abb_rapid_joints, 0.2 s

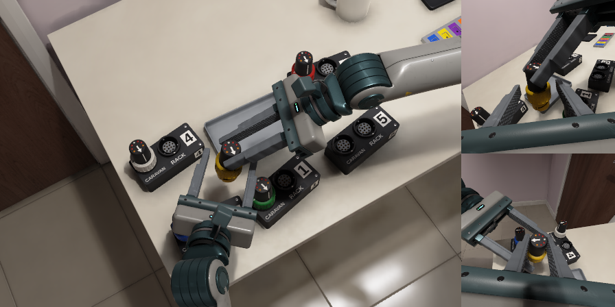R joints -14 75 4 126 -108 33 4, 557 -373 218, 70 47 -53, 52 -85 -7, 35. L joints 35 -12 -49 86 46 -52 149, 560 -370 179, 19 -91 -37, -98 -16 -11, 76. Torso joints 725. Camera 361 -11 1095, 20 -37 -91, -93 -36 -6
T_ROB_R: MoveAbsJ [-13.8,74.8,3.9,126.3,-107.9,32.6,4.2], vmax, fine, tool0;
T_ROB_R: g_MoveTo 35.2;
T_ROB_L: MoveAbsJ [35.5,-12.0,-49.2,85.6,46.1,-51.9,149.1], vmax, fine, tool0;
T_ROB_L: g_MoveTo 75.6;
Set_torso [724.7];

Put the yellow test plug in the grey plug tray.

T_ROB_R: MoveAbsJ [-14.8,75.0,4.8,126.0,-107.9,32.5,4.2], vmax, fine, tool0;
T_ROB_R: g_MoveTo 0.0;
T_ROB_L: MoveAbsJ [35.2,-11.3,-49.0,86.8,46.1,-52.5,149.5], vmax, fine, tool0;
